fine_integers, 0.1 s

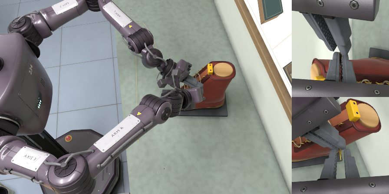R 706 12 263, 53 57 -62, 83 -20 52, 12. L 713 39 253, 82 -33 -47, -49 4 -87, 3. Base. Camera 565 -500 1103, -5 51 -86, 100 -3 -8
70570,1175,26258,-19960,-19579,-13442,1226,71337,3942,25288,-14381,18350,-12090,272,0,0,0

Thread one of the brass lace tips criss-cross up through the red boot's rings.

69710,-1216,26175,-19894,-19653,-13545,1226,71325,3864,25329,-14395,18325,-12148,0,7,1,-1
